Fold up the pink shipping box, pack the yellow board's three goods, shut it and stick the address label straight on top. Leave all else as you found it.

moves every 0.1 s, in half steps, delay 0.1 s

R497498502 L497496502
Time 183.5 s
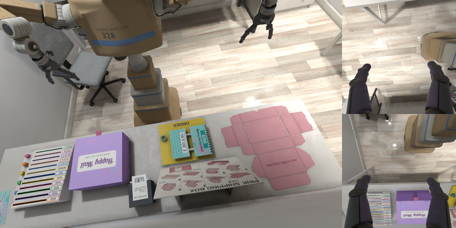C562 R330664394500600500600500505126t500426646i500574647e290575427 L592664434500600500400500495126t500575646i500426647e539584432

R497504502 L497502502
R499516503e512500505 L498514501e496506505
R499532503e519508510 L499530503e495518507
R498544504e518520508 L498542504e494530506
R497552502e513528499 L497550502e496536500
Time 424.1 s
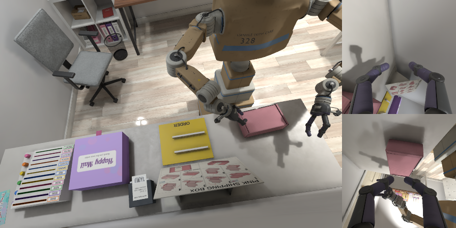C562 R563695337570571507481509598022t500481646i500519646e486638381 L643704312466535412504408462044t500530646i500470646e708650402

R501496502502500499500
hold
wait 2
R500498504 L500494504
R503498505 L500494504
hold
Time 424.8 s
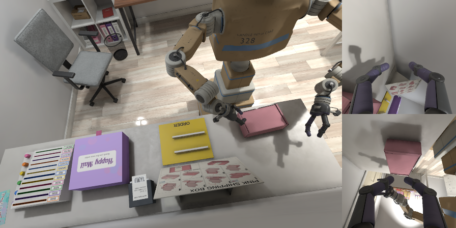C562 R563695337571570508481508598022t500481646i500519646e486638381 L643704312467534412504408462044t500530646i500470646e708650402

hold
hold
hold
B500497500
B500491500
B501485499
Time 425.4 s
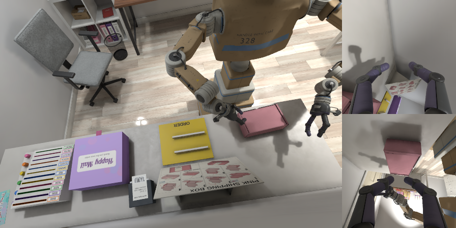C562 R563695337571570508481508598022t500481646i500519646e485638381 L642704312466534412504408462044t500530646i500470646e706650402

R495498503 B501479498
B501473498
B501467499
B502462498
B502457497
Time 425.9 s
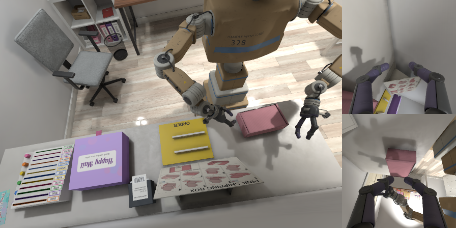C562 R546695335571570507481508598022t500481646i500519646e469638379 L626703309466534413504408462044t500530646i500470646e691650399

B502452497
B502447497
B502443497
B502440497
B503436496
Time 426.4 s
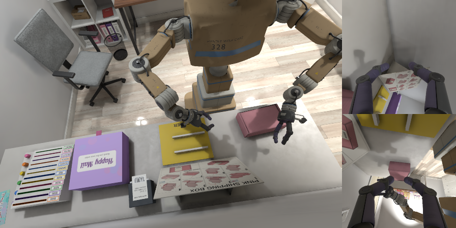C562 R517695331571570507482508598022t500481646i500519646e440638376 L596704304465534413503408462044t500530646i500470646e662650394

B503433496
B503428496
B502429496
B503426495
B503424495
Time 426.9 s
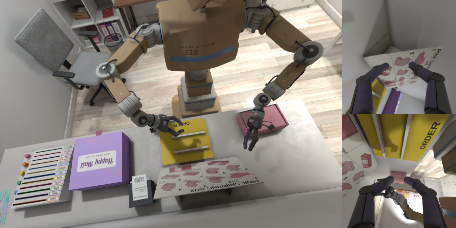C562 R478695326571570506484508598022t500481646i500519646e402638373 L557703299464534413503408462044t500530646i500470646e624650387

B503424496
B503424496
B503425496
B503427496
B503426496
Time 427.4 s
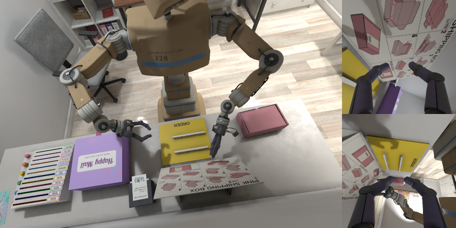C562 R436695322571570504485508599022t500481646i500519646e361638370 L514703293462534414502408462044t500530646i500470646e583650380

B502429496
B502431496
B502433496
B503436496
B503441496
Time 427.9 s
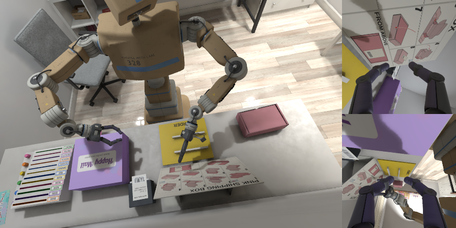C562 R398695319571570503487508599022t500481646i500519646e324638368 L476703289461535415501408462044t500530646i500470646e547650375

B502445497
B502450497
B502454497
B502459498
B501464498
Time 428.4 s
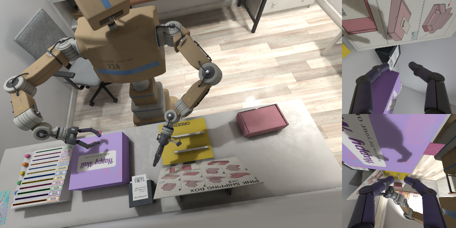C562 R371695317571570503488508599022t500481646i500519646e297638366 L449703286460535415501408462044t500530646i500470646e520650371

B501469498
B501475499
B501482499
B500488499
hold
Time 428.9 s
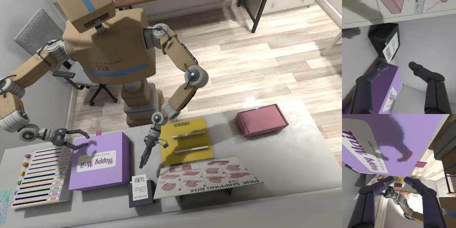C562 R359695316571570502489508599022t500481646i500519646e285638366 L436703284460535415501408462044t500530646i500470646e508650370

hold
hold
hold
hold
hold
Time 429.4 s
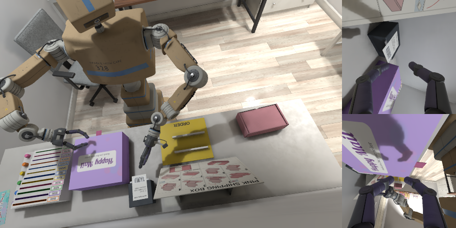C562 R359695316571570502488508599022t500481646i500519646e285638366 L436704285460534415501408462044t500530646i500470646e508650370

hold
hold
L492522498487500498500t500495500i500504501
L484550493475500496500
L482562492470500496500t500495500i500504500
L482558492467500496500t500495500i500506500
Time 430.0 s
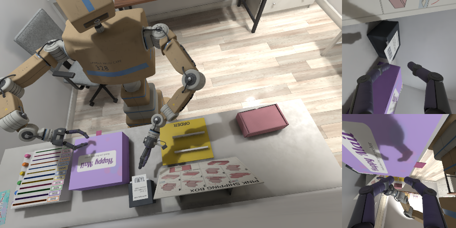C562 R359695316571570502489508599022t500481646i500519646e285638366 L434710283460526412499404472037t500526646i500473647e501662369

L483544487473500497500t500495500i500506500
L485528478480500498500t500495500i500505500
L488514475486498499500t500495500i500505500
L489510476490498499500t500495500i500505500
L489506476t500495500i500505500
